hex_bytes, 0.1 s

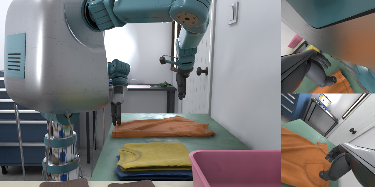R 169 153 976, 0 100 -1, 20 1 98, 42, tips 15 18 125, 21 75 125, 4 75 125. L -95 247 925, 0 100 9, -7 -9 99, 37, tips 15 -21 124, 21 -73 126, 4 -73 125. Base. Camera 1097, 0 15 99, 100 -1 0

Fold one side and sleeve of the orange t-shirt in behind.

8457DA82B80080C81E9A18008008008008008008008008007FD83F7F5811800802996800800800800800800800800800800800800
